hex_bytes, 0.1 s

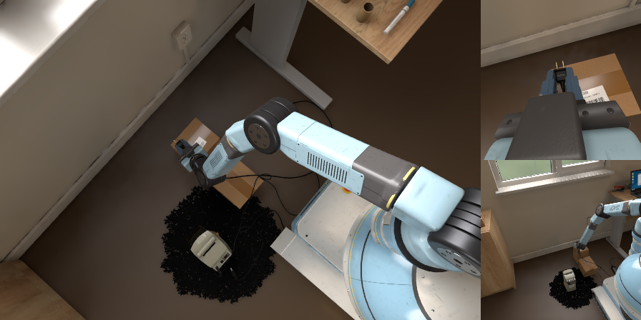R -193 1526 271, -55 62 56, 72 0 70, 20. Camera 1764, 2 99 14, 100 -2 0

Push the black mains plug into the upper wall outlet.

8C78BF7CA80D8017F6FFC
